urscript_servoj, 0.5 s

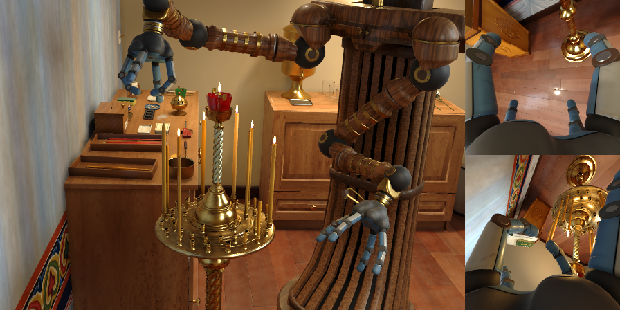R joints 41 96 -69 76 89 -87 -86, 879 -253 445, 36 22 -91, -53 85 0, 28, tips 0 -24 163, 144 0 160, 0 24 163, -144 0 159. L joints -88 48 136 139 12 -85 18, 519 250 -6, 69 -13 -71, -17 -99 2, 195, tips 0 110 179, 110 0 179, 0 -110 179, -110 0 179. Torso joints 361. Camera 1906 985 852, -71 -62 -34, -67 74 4
servoj([0.7230, 1.6801, -1.2093, 1.3302, 1.5556, -1.5116, -1.5006]) # right
rq_move(219) # right
set_thumb([0.000, -0.024, 0.163]) # right
set_index([0.144, 0.000, 0.160]) # right
set_middle([0.000, 0.024, 0.163]) # right
set_ring([-0.144, 0.000, 0.159]) # right
servoj([-1.5407, 0.8435, 2.3691, 2.4187, 0.2018, -1.4875, 0.3226]) # left
rq_move(0) # left
set_thumb([0.000, 0.110, 0.179]) # left
set_index([0.110, 0.000, 0.179]) # left
set_middle([0.000, -0.110, 0.179]) # left
set_ring([-0.110, 0.000, 0.179]) # left
set_torso([0.361])

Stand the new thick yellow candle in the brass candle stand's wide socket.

servoj([0.7499, 1.6815, -1.1957, 1.3222, 1.5640, -1.5273, -1.5329]) # right
set_index([0.146, 0.000, 0.157]) # right
set_ring([-0.147, 0.000, 0.156]) # right
servoj([-1.5398, 0.8425, 2.3686, 2.4177, 0.2014, -1.4875, 0.3229]) # left
